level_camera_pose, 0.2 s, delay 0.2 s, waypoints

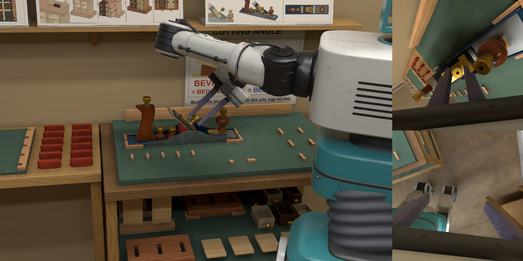R 682 380 1104, 0 100 0, 96 0 -27, 128. L 27 588 1360, -66 75 1, 71 62 -33, 28. Base. Camera 682, 2 42 91, 100 -4 0
R670595526500600500596500473128 L507647590434575501571562467028 B500500500

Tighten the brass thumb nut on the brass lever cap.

R671595526500600500596500473128 L506647590431571487567557453017
